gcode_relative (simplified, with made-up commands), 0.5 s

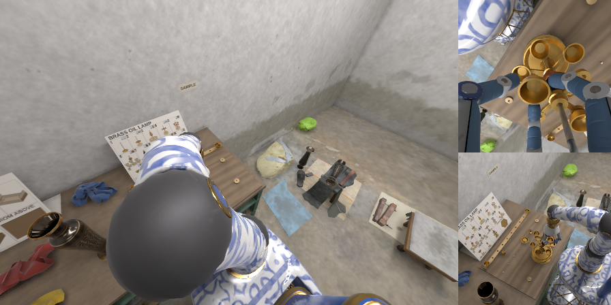R 320 10 258, 0 0 -100, 99 14 0, 42, tips 0 -30 146, 25 14 146, -26 14 146. Base. Camera 3 104 826, 53 -40 -75, -60 -80 0

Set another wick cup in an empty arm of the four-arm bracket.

G91 G1 X0.7 Y-0.2 Z20.0 A0.7 B0.1 C0.0 S46.8
M100 (thumb) 0.0 -1.3 0.0
M100 (index) 2.0 1.4 0.0
M100 (middle) -1.1 0.7 0.0
